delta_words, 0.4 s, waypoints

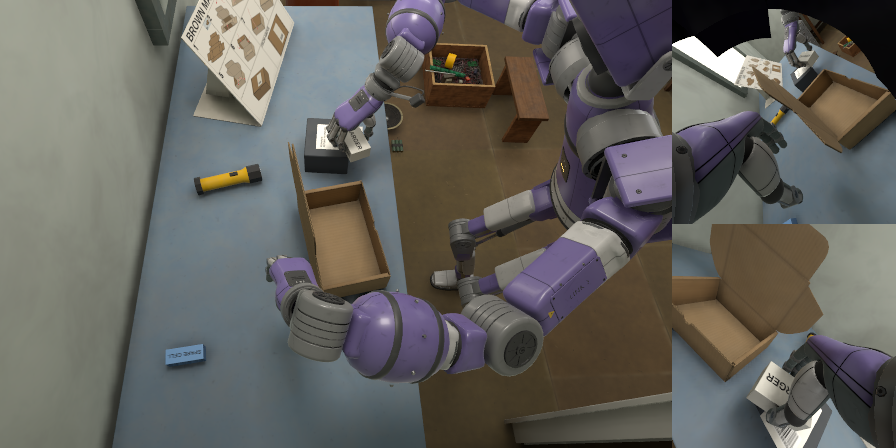R 68 826 642, 0 100 1, -90 1 -44, 45, tips 16 12 125, 21 72 126, 4 73 125, -13 71 122. L -54 725 231, -25 97 -5, 19 0 -98, 63, tips 15 -8 125, 21 -86 125, 4 -86 126, -13 -87 122. Base. Camera 948, 3 89 46, 100 -4 0

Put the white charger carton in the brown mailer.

R left 16 near 158 cw 13 close 15t500514499i500490498m500499500r500497499 L right 0 open 1t500500500i500500500m500500500r500500500 B500500500
